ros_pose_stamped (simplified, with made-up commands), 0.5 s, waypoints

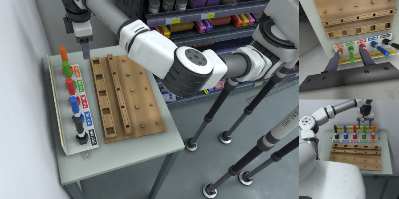R 765 -207 202, 0 1 -100, -5 100 1, 60. Base. Camera 787 392 776, -25 -52 -82, -95 28 11
pose: {position: {x: 0.7655, y: -0.2073, z: 0.2024}, orientation: {x: -0.026, y: 1.000, z: 0.004, w: 0.001}}
gripper: {position: 0.0600}
base: {forward: 0.0000, left: 0.0000, turn_left: 0.000}

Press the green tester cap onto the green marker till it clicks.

pose: {position: {x: 0.7608, y: -0.2077, z: 0.1987}, orientation: {x: -0.026, y: 1.000, z: 0.003, w: -0.002}}
